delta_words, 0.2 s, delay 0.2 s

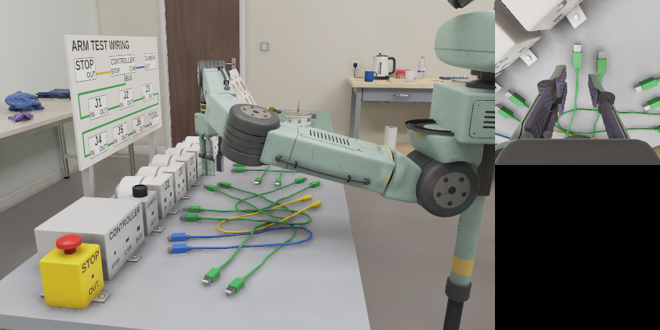R -90 325 1102, 0 100 0, 70 0 71, 30. Base. Camera 398, 0 28 96, 100 0 0

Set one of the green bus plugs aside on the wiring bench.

R left 3 down 33 away 3 tipaway 0
